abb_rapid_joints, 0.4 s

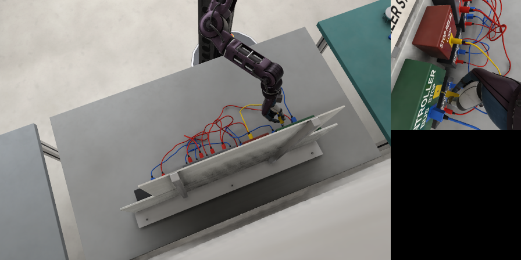R joints -11 59 15 88 45 -66 150, 424 -561 1003, 83 2 -56, -47 -52 -71, 2, tips 14 30 104, 14 51 105, 6 37 52, -9 36 47, -18 35 43. Torso joints 824. Base. Camera 338 -1033 2058, -16 26 -95, 88 48 -2
MoveAbsJ [-11.3,59.2,15.1,87.6,44.7,-65.6,150.4], vmax, fine, tool0;
g_MoveTo 2.0;
Set_thumb [14.3,29.6,104.5];
Set_index [13.5,50.8,104.6];
Set_middle [5.8,37.5,52.4];
Set_ring [-8.8,35.8,47.1];
Set_little [-18.3,34.7,42.9];
Set_torso [824.1];
Set_base [0.0,0.0,0.0];

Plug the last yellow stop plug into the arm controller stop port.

MoveAbsJ [-9.3,59.2,13.8,85.9,44.4,-64.8,149.7], vmax, fine, tool0;
g_MoveTo 0.4;
Set_thumb [15.5,40.4,100.2];
Set_index [15.1,40.4,100.8];
Set_middle [5.8,37.5,52.3];
Set_ring [-9.0,36.1,47.0];
Set_little [-18.0,34.8,42.8];
Set_base [-0.2,-0.2,0.0];
